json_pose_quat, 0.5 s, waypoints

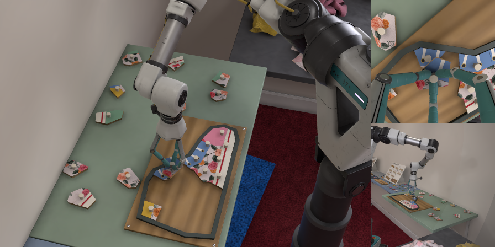R 288 -381 78, 1 0 -100, -95 30 0, 9, tips 0 -10 200, 10 6 199, -10 6 200. Base. Camera 714 613 1420, -29 -61 -73, -91 42 1
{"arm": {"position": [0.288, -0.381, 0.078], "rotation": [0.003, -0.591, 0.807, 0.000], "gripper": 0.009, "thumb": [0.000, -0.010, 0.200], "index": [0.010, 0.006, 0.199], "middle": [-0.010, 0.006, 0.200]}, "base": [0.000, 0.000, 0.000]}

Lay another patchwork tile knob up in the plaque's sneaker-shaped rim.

{"arm": {"position": [0.259, -0.386, 0.048], "rotation": [0.001, -0.636, 0.772, 0.004], "gripper": 0.000, "thumb": [0.000, -0.004, 0.198], "index": [0.003, 0.002, 0.197], "middle": [-0.003, 0.001, 0.197]}}
